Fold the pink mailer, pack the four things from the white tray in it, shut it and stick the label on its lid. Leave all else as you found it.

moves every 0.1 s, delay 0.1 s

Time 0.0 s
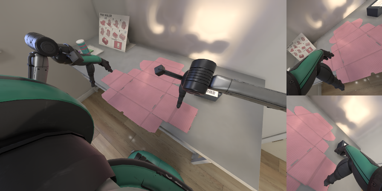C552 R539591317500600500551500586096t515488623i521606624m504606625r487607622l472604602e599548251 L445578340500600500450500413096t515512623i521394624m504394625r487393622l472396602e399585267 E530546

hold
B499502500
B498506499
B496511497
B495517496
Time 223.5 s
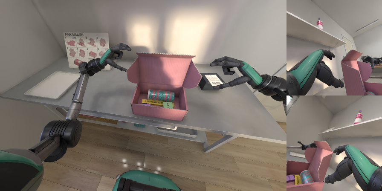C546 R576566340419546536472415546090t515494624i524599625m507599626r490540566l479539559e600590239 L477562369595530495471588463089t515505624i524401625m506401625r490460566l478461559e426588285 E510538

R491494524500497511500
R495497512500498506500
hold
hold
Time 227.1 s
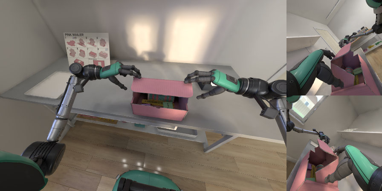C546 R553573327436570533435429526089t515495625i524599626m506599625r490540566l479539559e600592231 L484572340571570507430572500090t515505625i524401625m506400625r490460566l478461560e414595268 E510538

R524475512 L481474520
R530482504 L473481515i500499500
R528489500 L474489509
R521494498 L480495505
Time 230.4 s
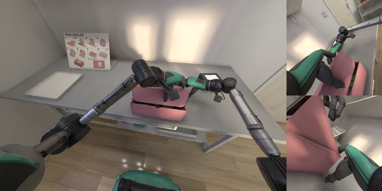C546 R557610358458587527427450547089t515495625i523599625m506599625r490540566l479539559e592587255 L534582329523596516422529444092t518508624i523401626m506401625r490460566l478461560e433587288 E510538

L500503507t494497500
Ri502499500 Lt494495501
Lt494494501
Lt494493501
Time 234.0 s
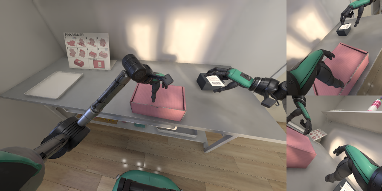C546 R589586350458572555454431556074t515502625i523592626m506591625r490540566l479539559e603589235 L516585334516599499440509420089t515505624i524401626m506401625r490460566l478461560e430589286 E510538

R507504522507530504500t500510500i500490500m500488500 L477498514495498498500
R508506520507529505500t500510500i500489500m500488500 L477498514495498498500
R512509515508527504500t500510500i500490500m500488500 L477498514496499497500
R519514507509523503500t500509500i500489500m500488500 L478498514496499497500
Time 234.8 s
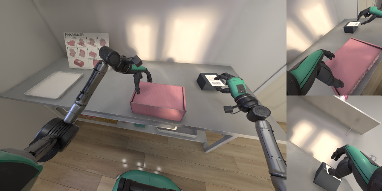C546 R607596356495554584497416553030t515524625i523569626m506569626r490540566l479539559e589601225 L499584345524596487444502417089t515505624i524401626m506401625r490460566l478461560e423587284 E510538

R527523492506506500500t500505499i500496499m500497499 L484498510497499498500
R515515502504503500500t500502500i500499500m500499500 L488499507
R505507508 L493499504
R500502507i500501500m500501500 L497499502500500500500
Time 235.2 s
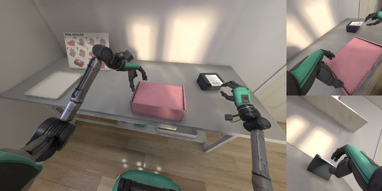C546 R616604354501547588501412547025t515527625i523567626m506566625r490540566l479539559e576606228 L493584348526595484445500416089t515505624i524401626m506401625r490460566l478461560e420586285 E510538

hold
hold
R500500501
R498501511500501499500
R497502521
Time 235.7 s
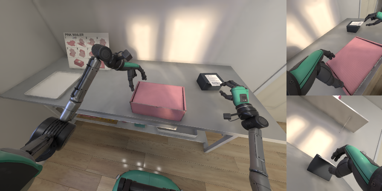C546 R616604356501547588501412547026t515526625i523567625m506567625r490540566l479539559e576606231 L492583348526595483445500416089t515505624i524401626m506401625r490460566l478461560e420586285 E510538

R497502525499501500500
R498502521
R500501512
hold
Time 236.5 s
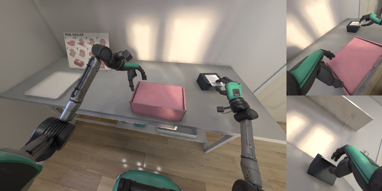C546 R616606365503548588501412548021t515529624i523565625m506565625r490540566l479539559e575603240 L492583348526595483445501416089t515505624i524401626m506401625r490460566l478461560e420586285 E510538

Rt500504500i500495500m500496500
Rt500503500i500495500m500496500
Rt500504500i500495500m500496500
Rt500504500i500495500m500495500
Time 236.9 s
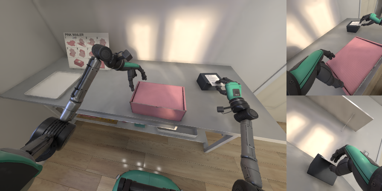C546 R616606365503548588501412548012t515534624i524559625m506561625r490540566l479539559e575603240 L492584348526595483445500416089t515505624i524401626m506401625r490460566l478461560e420586285 E510538

Rt500504500i500495500m500495500
Rt499504500i500495500m500495500
Rt499504500i500495500m500495500
Rt500505500i500499500m500495500
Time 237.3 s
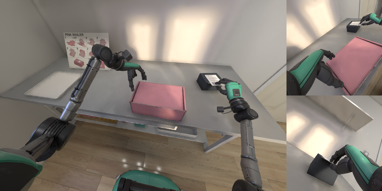C546 R616606365503548588501412548002t515538625i524554626m506555625r490540566l479539559e575603240 L492584348526595483445500416089t515505624i524401626m506401625r490460566l478461560e420586285 E510538

Rt500503499i500497499m500500499
Rt501508497i499495498m500498498r500500499l500500499
Rt501514494i498491496m500494496r500500497l500500497
Rt501517493i497489496m499492496
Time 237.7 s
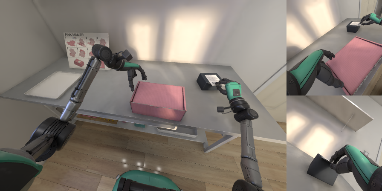C546 R616605365503547588501412547000t515539624i524554626m506554625r490540565l479539559e575603240 L492584348526595483445500416089t515505624i524401626m506401625r490460566l478461560e420586285 E510538

R499499498r500500497
R500495488r500500497l501501498
R500489477l501501498
R500479466i498490496r500500497l501501498e513505461
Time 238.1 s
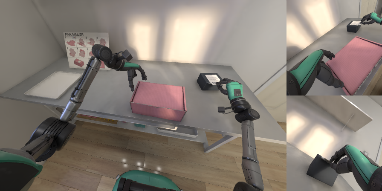C546 R616604363503548588501412547000t515542623i524553626m506553625r490540561l479540556e575604238 L492584348526595483445500416089t515505624i524401626m506401625r490460566l478461560e420586284 E510538

R498470466r500500497l500500498e520500459
R497461475t502513495l500500498e531492463
R494456485499499500500e544481469
R484459493497496499500i497492497r499501498l500501498e548474478
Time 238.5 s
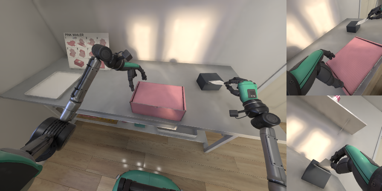C546 R614588351503548588500412548000t515542623i525551625m506554625r491540558l479540553e589601219 L492584348526595483445501416089t515505624i524401626m506401625r490460566l478461560e420586285 E510538

R473464497495494499500e531481491
R460471497493491499500e505497503
R450477494490489499500r500502499l500501499
R443483492488487498500
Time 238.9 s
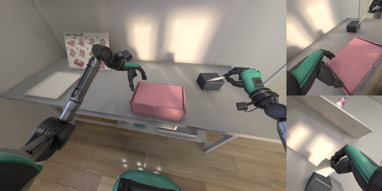C546 R601577349496555583494416555000t515542623i524552626m506553625r490541557l478541551e596597218 L492583348526595483445500416089t515505624i524401626m506401625r490460566l478461560e420586285 E510538

R440485491488487497500
R439485490488486497500
R439486490488486497500
R439486491488486497500e503494527
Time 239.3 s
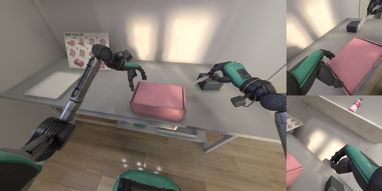C546 R576571345484569570479428566000t515542623i524552626m506553625r490542556l478542551e594598222 L492583348526595483445500416089t515505624i524401626m506401625r490460566l478461560e420586285 E510538

R438486491488487497500e500494533
R441487492489491498500e493496533
R445491493492498499500e485500531
R451496497496508500500e473508524
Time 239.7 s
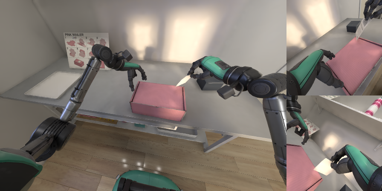C546 R548567341478581555468441574000t515542623i524552626m506553625r490542556l478542551e592596238 L492584349526595484445501416089t515505624i524401626m506401625r490460566l478461560e420586285 E510538

R457500499500518500500
R463501502504525500500e456516512
R466502503506529501500e455513511
R470503503506528501500e464506515
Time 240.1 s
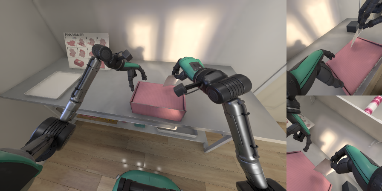C546 R534568342493580560488439579000t515542623i524552626m506553625r490542556l478542551e580601243 L492584348526595483445500416089t515505624i524401626m506401625r490460566l478461560e420586285 E510538

R473503503505526500500e474498521
R480503503504520500500e484494520
R487501502503513500500e490494515
R494501501502507500500e495497508
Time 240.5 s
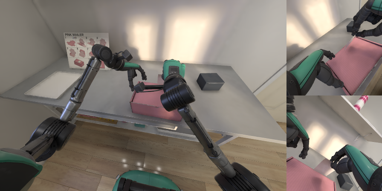C546 R525569343513575565514434574000t515542623i524552626m506553625r490542556l478542551e568601250 L493584348526595483445501416089t515505624i524401626m506401625r490460566l478461560e420586285 E510538

hold
hold
hold
R501511502501499500500e511500497 L503499500502508503500
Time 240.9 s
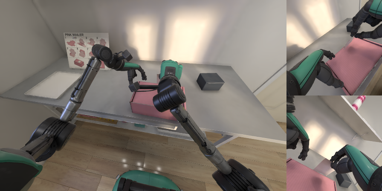C546 R524569343516574565517433572000t515542623i524552626m506553625r490542556l478542551e566600252 L492584348526595483445500416089t515505624i524401626m506401625r490460566l478461560e420586285 E510538

R502522504502499499500e517501490 L507498500504517507500
R502529501504499499500e516505482 L509497500505521509500
R500529494507500499500e514507476 L509497500505522509500
R497530486508500498500 L508498499505522509500
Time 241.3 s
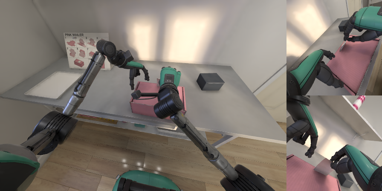C546 R524577344516571569516430569000t515541624i524551626m506553624r490542556l478542551e571601249 L495583348513598484427498431089t515505624i524401626m506401625r490460566l478461560e422582289 E510538

R496527483509500498500t502515494r500501500 L509497500506521509500
R496526482509500498500 L511499499506520509500
R497524483509500498500 L514501498505519508500
R498519487507500499500 L521506496504515507500
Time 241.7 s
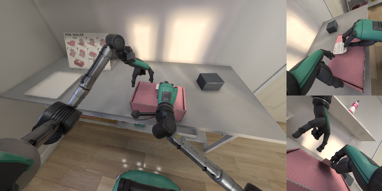C546 R523588337518561577513421560000t515541624i524551626m506553624r490543556l478542551e576604238 L498583349495600491411492456089t515505624i524401626m506401625r490460566l478461560e426577295 E510538

R498513491504500500500 L529511494503510505500
R499507495502500500500 L531516493502505502500
R499503497 L528520493500502500500
L520521495
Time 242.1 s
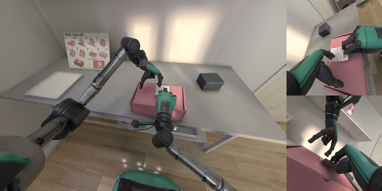C546 R522593334518556581512417555000t515541624i524551626m506553624r490543556l478542551e578604232 L509588346489599496406488467089t515505624i524401626m506401625r490460566l478461560e433576297 E510538

L512519497500500500500
L505512498
hold
Li501498499
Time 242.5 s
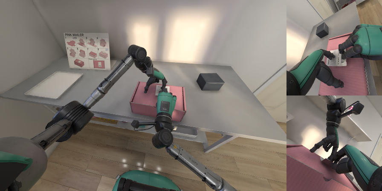C546 R522593334518556581512417555000t514541624i524551626m505552624r490543556l478542551e578605232 L514593346490599496406489468088t515505624i523402626m506402625r490460566l478461560e436578296 E510538

L499504500
Rt501511496i498494497m500495498 Lm501498501
Rt500504499i499498499m500498499
Rt500499500i500501500m500501500 Li500499500
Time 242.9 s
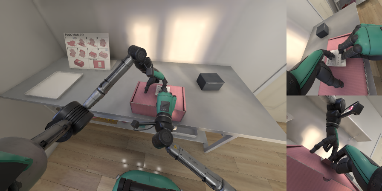C546 R522593334518556581512417555000t514541624i523552625m506553624r490543556l478542551e578605232 L514594346490599496406489468088t515505624i524401625m506402625r490460566l478461560e436579296 E510538

Rt500499500i500501500
Rt500498500i500502500m500502500 Lm500497501
Rt500497500i500503500m500503500 Li500501500
Rt500493500i500507500m500506500r500499501l500499501 Lm500496501
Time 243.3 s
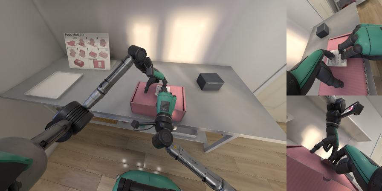C546 R522593334518556581512417555000t514539624i523554626m506554624r490543556l478542551e578605232 L514593346490599497406489468089t515505624i524400625m506402625r490460566l478461560e436579296 E510538

Rt501491500i500508500m500506501r500500503
Rt501491500m500505501r500498506l501498505
R500500501t501493500r500499504l500499503
R500500499m501502500r500497504l501499506 Lm501495500
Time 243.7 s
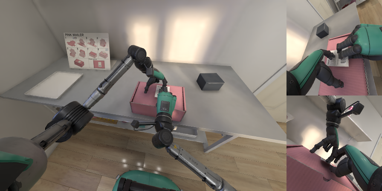C546 R522593334518556581512417555016t515530624i523562626m506561625r490542560l479540554e578605232 L514593345490599497406490468088t515505624i524401625m506402625r490460566l478461560e436579296 E510538

R498499490498500500500r500498503
R496498481496500501500t501499501r500499503l501499504
R494495476493500501500l500500502e498502492 Lm499494501
R495492477491500502500t500501501r500500502l500500501e496503495
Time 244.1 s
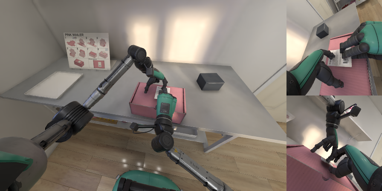C546 R521593329518559579513419558020t515527624i523562626m507562625r490540564l479539559e578605230 L514593345490599496406490468089t515505624i524401625m508402625r490460566l478461560e436579296 E510538

R496490484489500502500t500504500r500500502 Lm498495501
R498489490488500503500
R499490494490500502500 Lm498496500
R499493496493500501500
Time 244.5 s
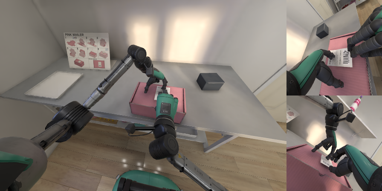C546 R519588322515572568516431570017t516530625i523562626m507562625r490540566l479539559e574606230 L514593345490599497406490468089t515505624i524401625m507401625r490460566l478461560e436579296 E510538

R500496499496500501500t499501500 Lm497496500
hold
hold
hold
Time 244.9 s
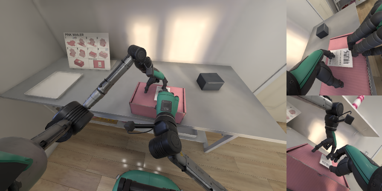C546 R519587321514575565516433573016t515531625i523562626m507562625r490540566l479539559e572607231 L514593345490599497406490468090t515505624i524401625m506398625r490460566l478461560e436579296 E510538

Lm499499501
Lm499500501
R500501502 Lm500501501
Lm500502501
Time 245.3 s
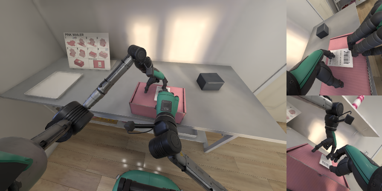C546 R519587321515574565516433573016t515531625i523562626m507562625r490540566l479539559e572607231 L514593345490599497406490468091t515505624i524401625m505398625r490460566l478461560e436579296 E510538

hold
Lm500503501
hold
R500500501 L497503500m500504501
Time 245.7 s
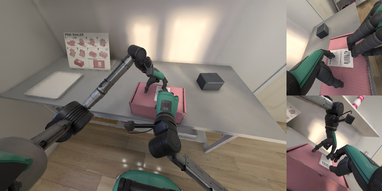C546 R519588322515574565516433573016t515531625i523562626m507562625r490540566l479539559e572607231 L514593345490599497406490468090t515505624i524401625m506398625r490460566l478461560e436579296 E510538

R502498506498499500500 L493497501498497500500m500504502
R503497512496497500500 L487491502497492499500m500505502
R506497516495492500500 L480490502495486495500
R509499517495486500500 L474493502494480492500m501500499
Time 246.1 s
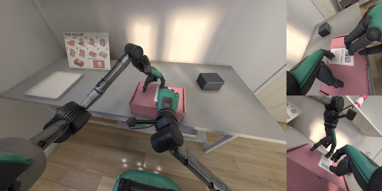C546 R520587325513577563514436576016t515531625i523562626m507562625r490540566l479539559e572606232 L511591345492600494408491461088t515505624i524401625m506402627r490460566l478461560e434579295 E510538

R512501518495481500500 L469498502493474489500
R514502520494479500500e542480507 L467501502492471488500m500498498
R514502525495480500500e541477511 L469505501492473488500m500499499
R514503531496482500500 L473507501494477490500m500499500
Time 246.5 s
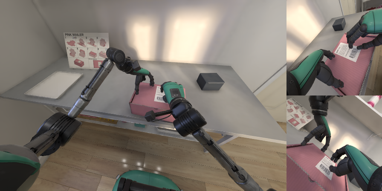C546 R525588333497582557493443582016t515531625i523562626m507562625r490540566l479539559e584601235 L499590346513598484428498431089t515505624i524401625m506401625r490460566l478461560e424584288 E510538

R515507538497487501500 L481509501496484493500
R515509543498493501500 L489509501497491496500
R512514539 L495509500
R507516527500499500500 L498507500500499500500
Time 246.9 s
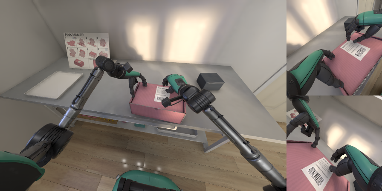C546 R530591349488584553481446582016t515531625i523562626m507562625r490540566l479539559e594593242 L493594346526595482443500418089t515505624i524401625m507401625r490460566l478461560e418589280 E510538

R500512501 L499506499
R494505478 L500505499499500501500
R491503466 Lm498501500
R490502465 Lm497501501
